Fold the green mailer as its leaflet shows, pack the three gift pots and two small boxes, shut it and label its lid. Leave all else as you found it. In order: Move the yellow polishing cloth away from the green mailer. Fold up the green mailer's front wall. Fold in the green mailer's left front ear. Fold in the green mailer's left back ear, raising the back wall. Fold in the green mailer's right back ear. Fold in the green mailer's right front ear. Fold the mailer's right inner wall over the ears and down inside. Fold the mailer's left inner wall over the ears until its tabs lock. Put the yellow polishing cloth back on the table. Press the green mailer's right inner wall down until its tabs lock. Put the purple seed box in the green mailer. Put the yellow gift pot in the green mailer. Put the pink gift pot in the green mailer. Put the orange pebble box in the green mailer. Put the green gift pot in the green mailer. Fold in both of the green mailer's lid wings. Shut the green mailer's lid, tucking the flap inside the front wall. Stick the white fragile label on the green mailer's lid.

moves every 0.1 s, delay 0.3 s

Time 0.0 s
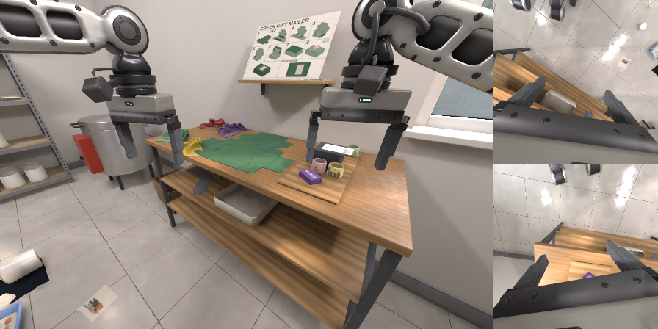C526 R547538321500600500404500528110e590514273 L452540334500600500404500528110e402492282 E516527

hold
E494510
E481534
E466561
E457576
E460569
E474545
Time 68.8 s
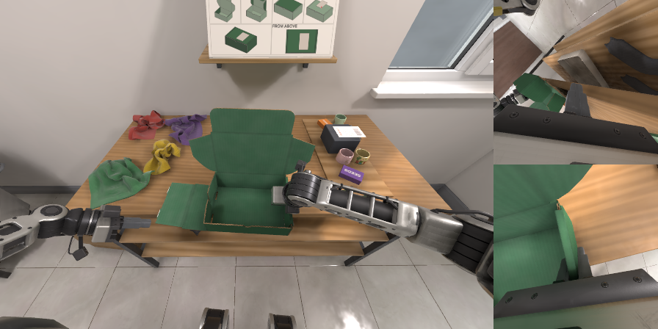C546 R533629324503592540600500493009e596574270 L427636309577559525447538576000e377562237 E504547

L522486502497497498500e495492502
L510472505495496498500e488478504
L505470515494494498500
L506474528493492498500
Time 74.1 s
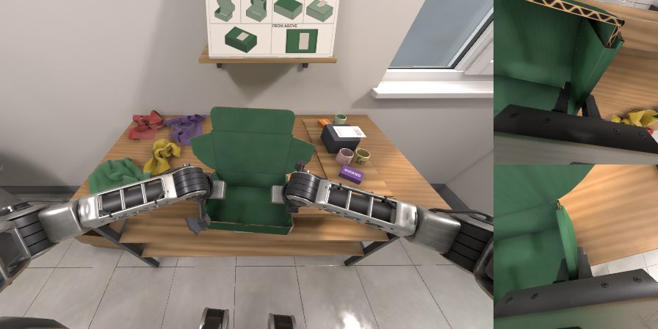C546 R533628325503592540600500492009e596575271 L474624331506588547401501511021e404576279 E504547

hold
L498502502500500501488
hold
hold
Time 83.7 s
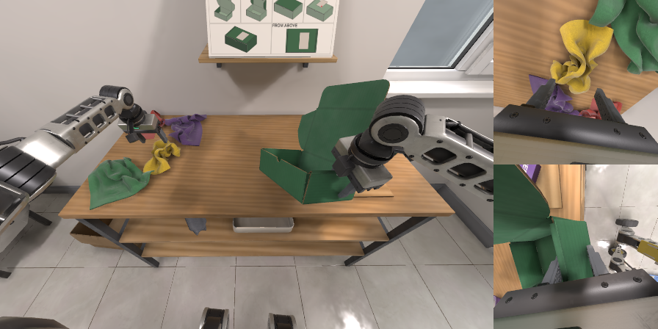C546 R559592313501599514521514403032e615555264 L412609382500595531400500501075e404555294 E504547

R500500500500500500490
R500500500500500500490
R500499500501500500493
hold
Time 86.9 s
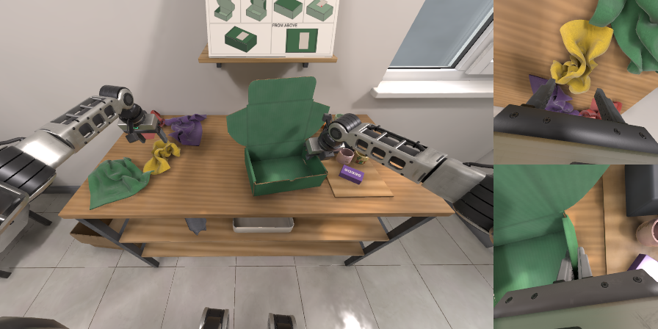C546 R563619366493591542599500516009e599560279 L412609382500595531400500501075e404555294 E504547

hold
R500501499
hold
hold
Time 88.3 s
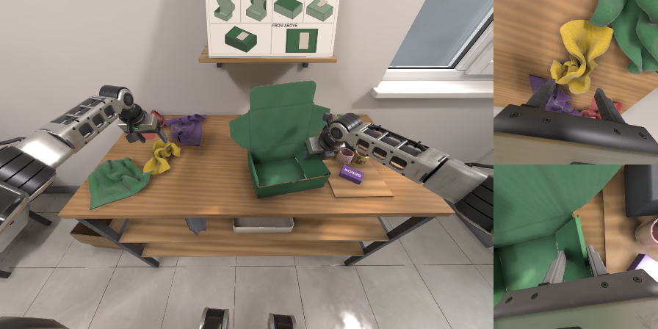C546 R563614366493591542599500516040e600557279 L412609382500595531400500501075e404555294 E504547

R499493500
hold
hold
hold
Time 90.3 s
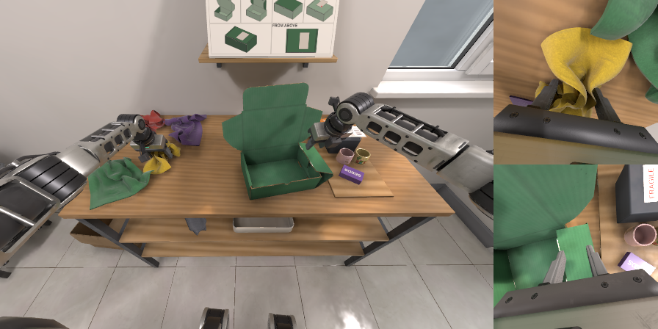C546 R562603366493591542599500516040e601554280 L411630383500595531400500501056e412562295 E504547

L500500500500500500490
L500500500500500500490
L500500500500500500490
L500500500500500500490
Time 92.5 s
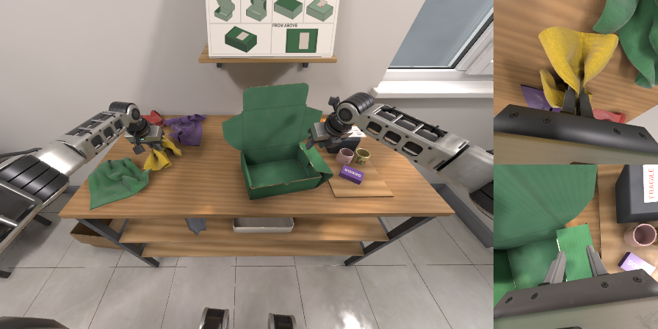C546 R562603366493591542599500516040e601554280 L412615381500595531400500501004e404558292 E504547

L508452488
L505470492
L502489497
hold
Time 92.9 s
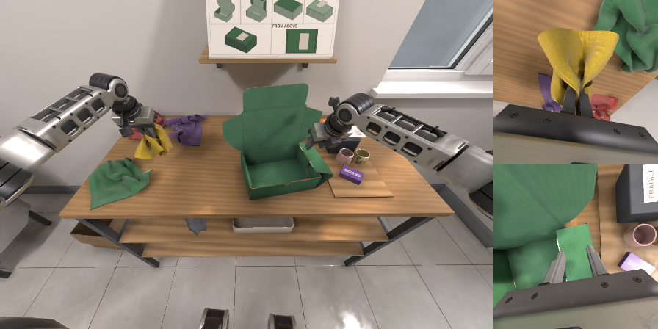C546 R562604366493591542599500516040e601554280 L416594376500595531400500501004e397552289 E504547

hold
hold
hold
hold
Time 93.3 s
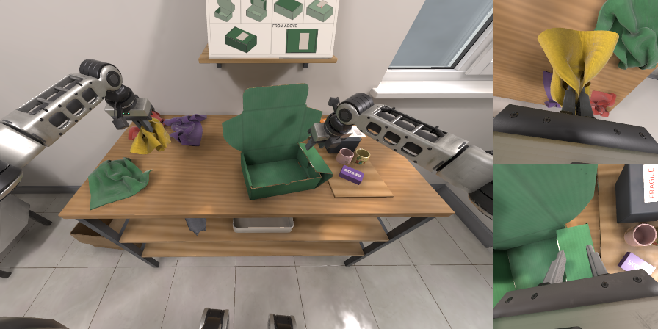C546 R562604366493591542599500516040e601554280 L416592375500595531400500501004e397551289 E504547

hold
hold
L510502484
L521505467
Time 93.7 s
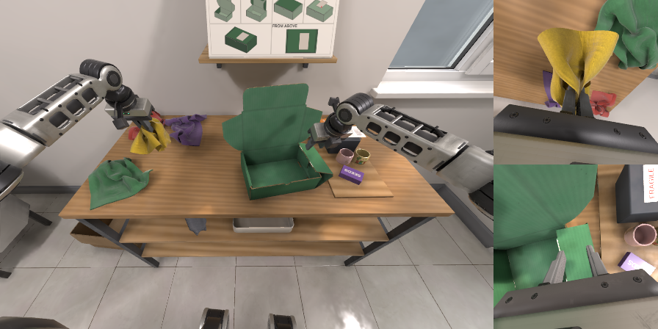C546 R562604366493591542599500516040e601554280 L416592375500595531400500501004e397551289 E504547

L524506458
L524505458
L525506459
L525506459e488499484
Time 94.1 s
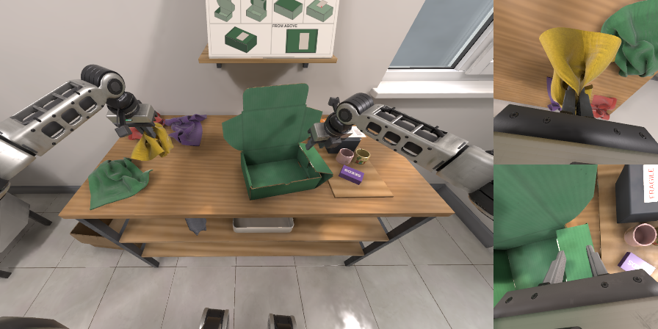C546 R562604366493591542599500516040e601554280 L423593364500595532400500501004e391553283 E504547

L524507459
L523510461
L518522470
L512535480
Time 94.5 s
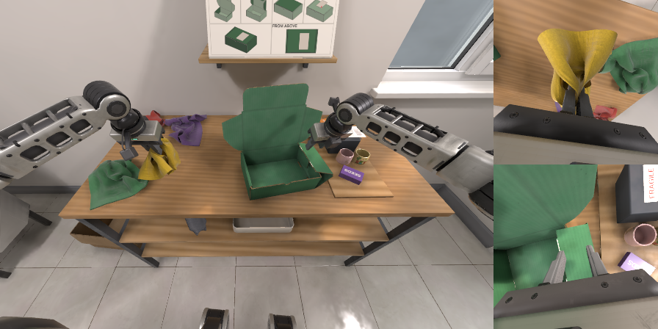C546 R562604366493591542599500516040e601554280 L433596346500595531400500501004e386553275 E504547

L506544490
L502545497
L500539500
L500531500
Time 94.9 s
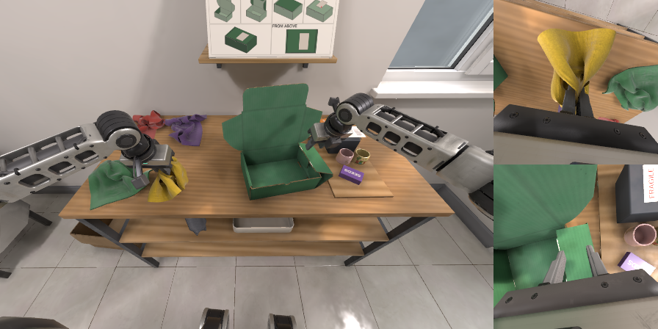C546 R562604366493591542599500516040e601554280 L439611337500595531400500501004e385558271 E504547

L500526500
L500523500500500500540
L500515500500500500540
L500505500500500500528
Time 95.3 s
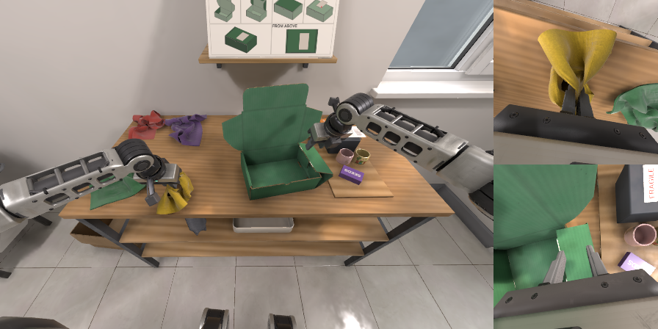C546 R562604366493591542599500516040e601554280 L439623337501595531400500501004e387563270 E504547

hold
hold
L500500500
L500497500
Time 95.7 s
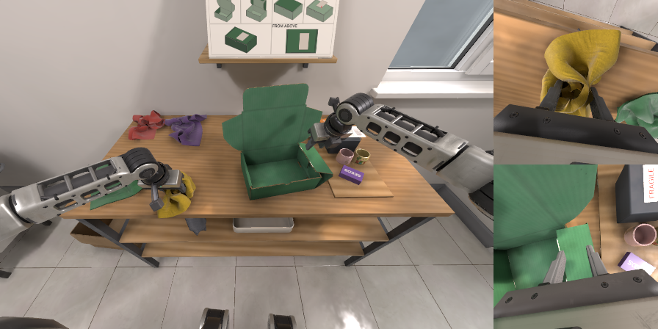C546 R562604366493591542599500516040e601554280 L439627337501595531400500501050e387564270 E504547

L500484500
L501469500
L507459500e497486508
L515457500500500500490
L528458503501500501500
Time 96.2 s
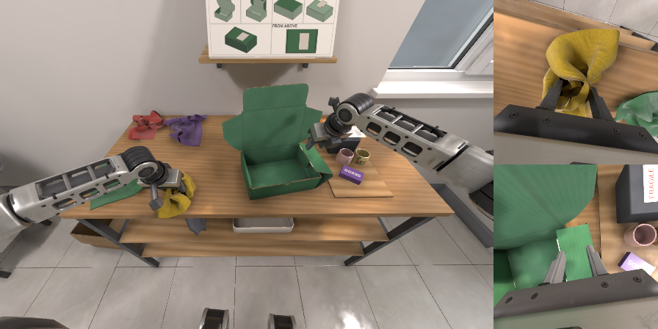C546 R562604366493591542599500516040e601554280 L439621337501595531400500501050e386562270 E504547

L540463506502498501480
L549476511503496500500
R501501500500500502500 L554489516504495500500
R504502498500502509500 L556496519505494501500
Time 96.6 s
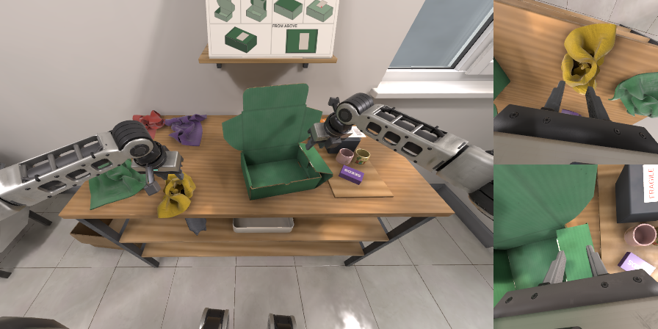C546 R562604366493591542599500516040e601554280 L450603338500595532400500500030e392561279 E504547

R508503496500504516540 L557498520506494501500e552506533
R510504494500505519500 L558498520506494501500
R509503494500505520500 L556498520506494500500
R509503495500505521500 L553502518506494500500
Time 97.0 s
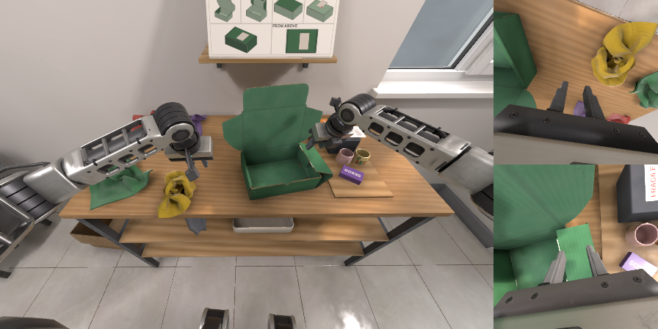C546 R564604365486590542599509514040e604556277 L471600344497593537400499492030e413565293 E504547

R509503495500505519500 L547507517505495500500
R506502497500503512500 L530517513503497500500
R502500499 L512525508
L501520503
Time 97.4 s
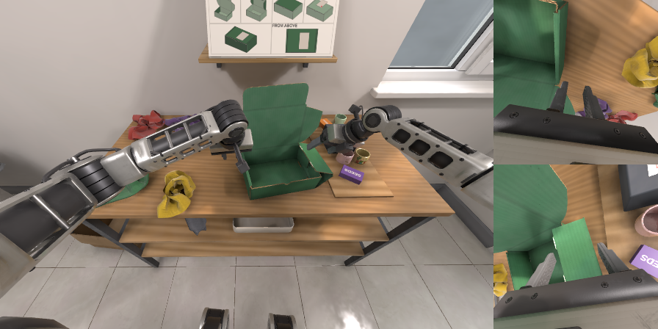C546 R568605363463582544592538507080e609559269 L494600351492589544401499483030e436566301 E504547

hold
hold
hold
L499515501
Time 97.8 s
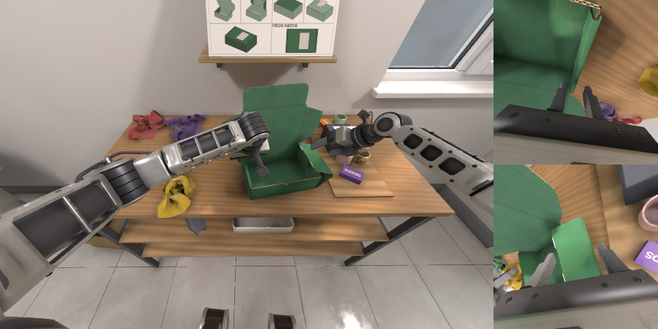C546 R569606362458579545590544506080e610560268 L500607354491589546402500481030e439568300 E504547

L499530503500500500503
L500535503e501509494
L500532503501500500484e502507495
L500528502
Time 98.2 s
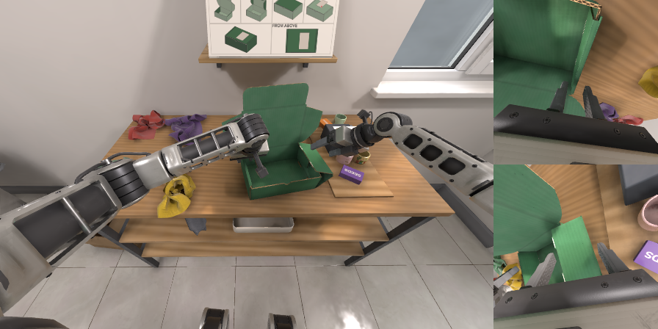C546 R568606362459579545590544506080e610560268 L500611354491589546402500482030e439570299 E504547

R500502500 L500524501
R497510500 L500518501
R493517499 L500512501
R487518499 L500506500500501500483
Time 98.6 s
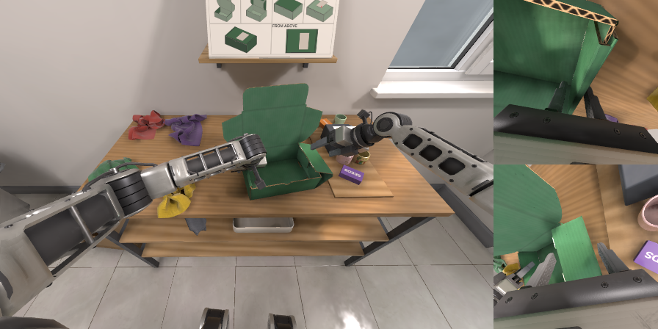C546 R568606362459579545590544506080e609560268 L500625356491588546402500481033e441574296 E504547

R483514500500500500490
R480512501500500499500e493503507
R479511501500500497486
R485512503500497491500 L499504500500500500497
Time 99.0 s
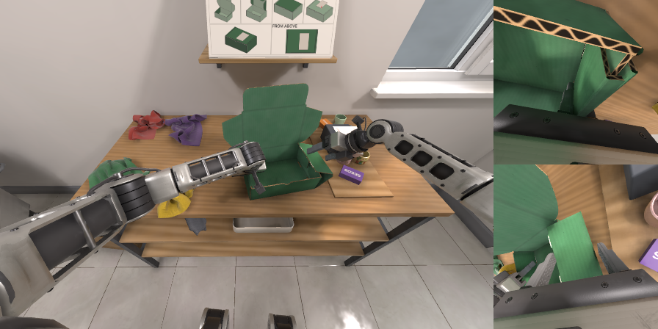C546 R564612362459579545590544506070e607563269 L500628356492588546402500482009e441574296 E504547

R490516503499494486483 L499504500500500500505
R497518504498494481500
R502520503498494478472
R507521504499494477500
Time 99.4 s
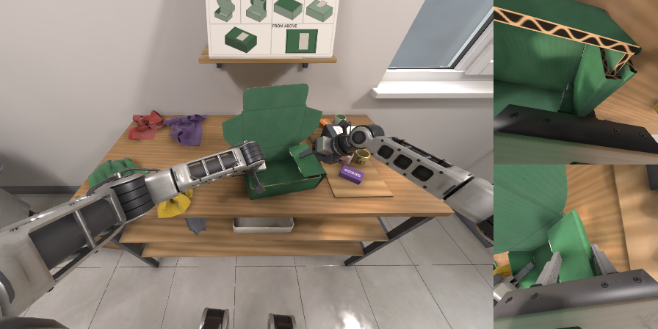C546 R557616364465583544594534510053e603563274 L500628357491588546402500481009e442574297 E504547

R511522503499496477500
R516524503499498482500
R520526503
R521527503
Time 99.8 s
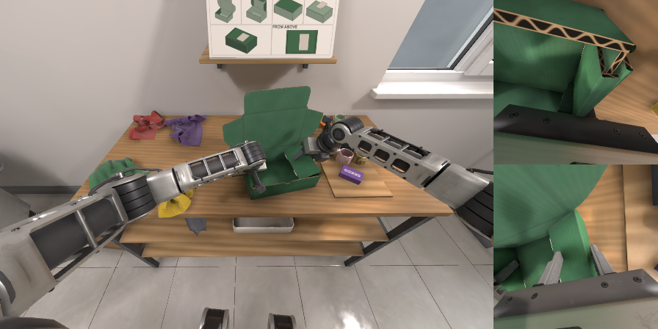C546 R554616365481589541598513518052e599560280 L500628357491588546402500481010e443574297 E504547

R521526503
R518524503499503492460
R498502501500500501510 L501502502499500500500
R492487502501499503500
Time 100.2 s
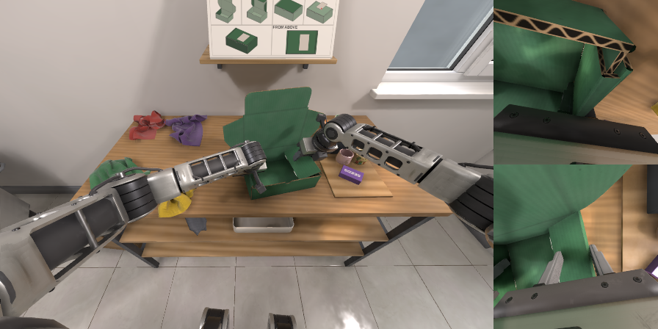C546 R557617365488590541598505520041e599560281 L500628357491588546402500481010e443574297 E504547

hold
hold
hold
R497497500500500497490 L500504500
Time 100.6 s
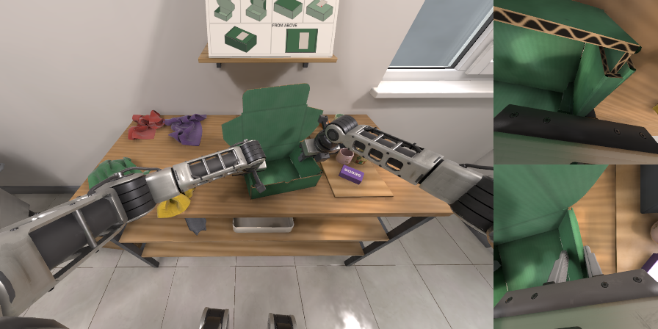C546 R557618365488591540598505519039e598560280 L500628357491589546402500481009e442574296 E504547

R495494499500499495500 L500506500
R493497499500499496509 L500507500
R493501499
hold
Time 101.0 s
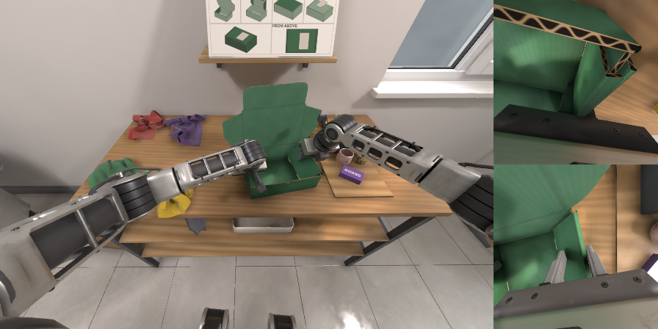C546 R557617365491591540598502519030e597559281 L500628357492589546402501481009e442574296 E504547

R497501500500500501500 L500507499500500501500
hold
hold
hold
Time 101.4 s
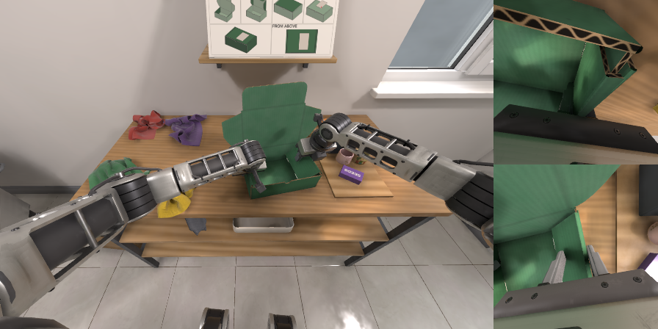C546 R555617365493591540598499520041e597559281 L500628357492589546402500481009e442574296 E504547

hold
R498503500
R499506501500499501491
R500508502
R501509502500499501490
R501511502499499501492
R501510502499499500490
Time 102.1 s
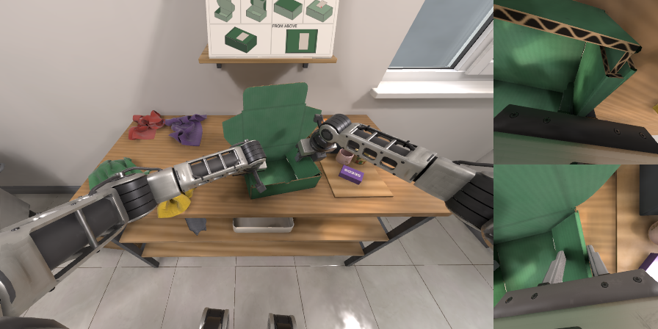C546 R556617365493591541598499520034e597560282 L500628357491589545402500481009e442574297 E504547

R501509502499499500488
R501507502
R498506501
R498505500500500501500
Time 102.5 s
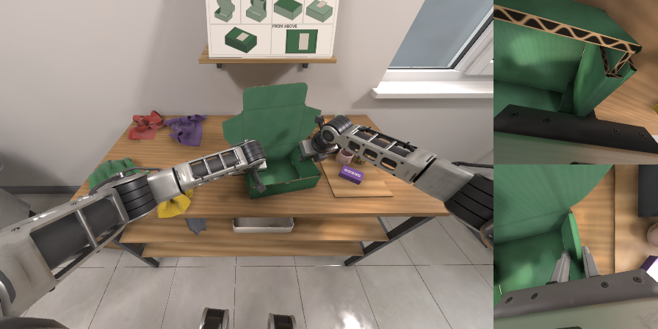C546 R558619366493591541598499520019e596560281 L500628357491589545402500481009e442574297 E504547

R498504500
hold
hold
R500500500
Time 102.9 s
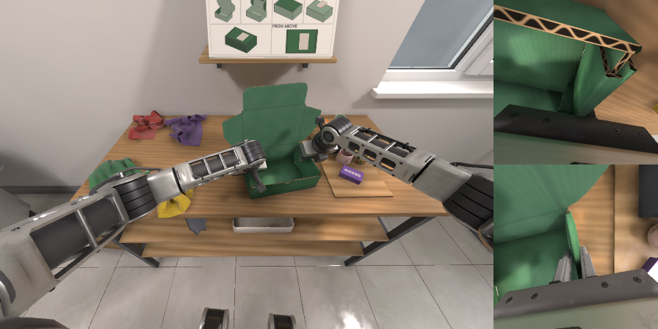C546 R558620366492591541598499520017e596560281 L500628357491589545402500481009e442574297 E504547

R502497500499500500492
R503496500499500500492
R501497500500500500493
R498500500
R497503500500500501511
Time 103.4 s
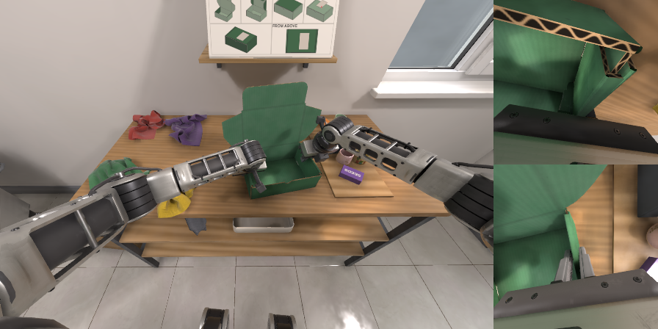C546 R559619366492591540598499520009e597560281 L500628357492589546402501481009e442574296 E504547

R497508501
R496512503
R500515504
R500515503
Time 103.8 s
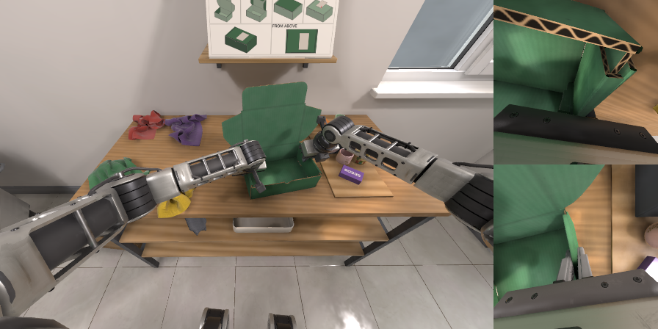C546 R558620366492591541598500520021e596560281 L500628357491589546402500481009e442574296 E504547

R502510503
R503505502500500500490
R503502502500500500488
R500500501
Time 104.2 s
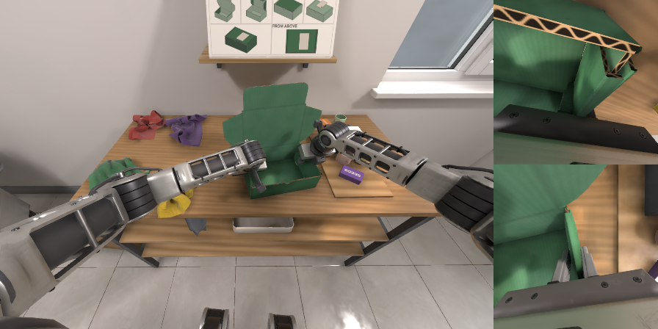C546 R558625367492591541598500520020e594562282 L500628357491589546402500481009e442574296 E504547

R499500500500500500497
hold
hold
R499505500
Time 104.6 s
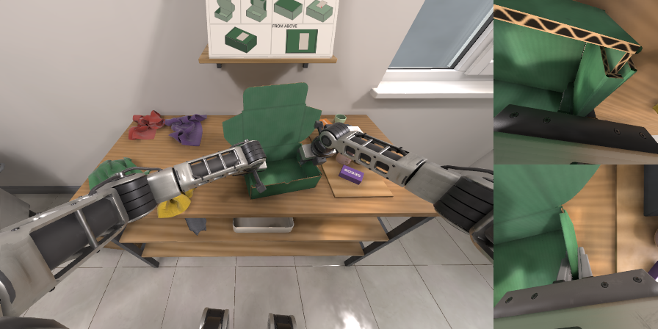C546 R559625368492591541598500520009e594562282 L500628357491589546402500481009e442574296 E504547

R499510500
R499514500
R500519500499500500500
R500520499498500500505
R500519499
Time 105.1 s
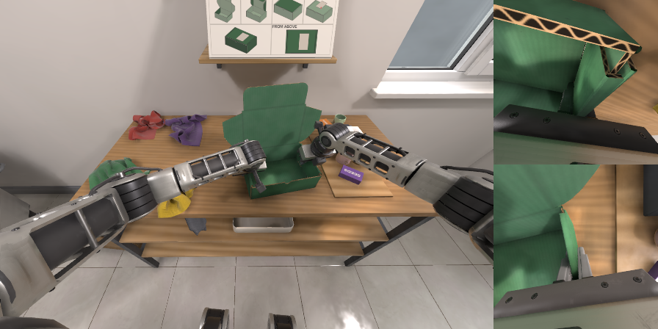C546 R559626368492591542598500520009e594563282 L500628357492589546402500481009e443574297 E504547

hold
hold
R500514499500500500500
hold
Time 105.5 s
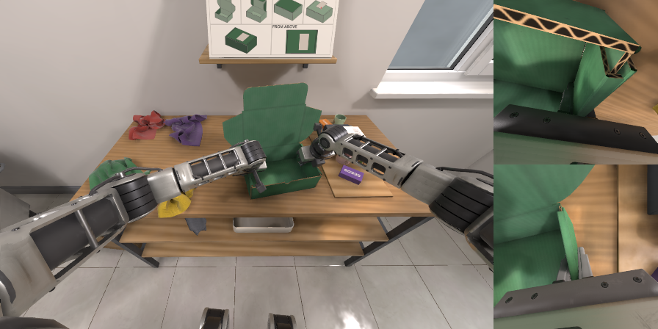C546 R559628368492591540598500520009e593563283 L500628357492589546402500481009e443574297 E504547

hold
hold
hold
hold
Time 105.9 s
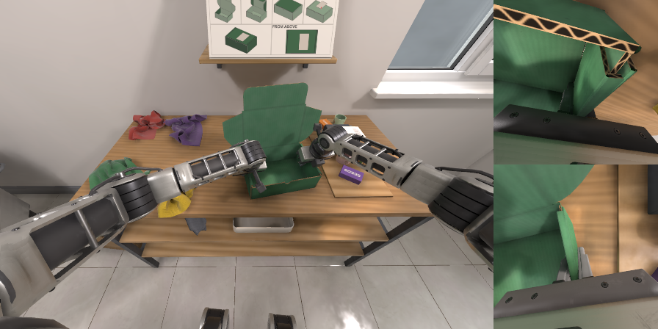C546 R559628368493591540598499519009e593563283 L500628357492589546402500481009e443574297 E504547

hold
hold
R500513499500500500515
R500513499500500500503
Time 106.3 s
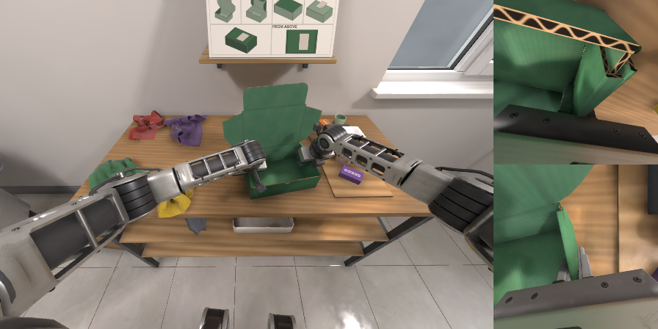C546 R559628368493591540598499519009e593563283 L500628357492589546402500481009e443574297 E504547

hold
hold
hold
hold
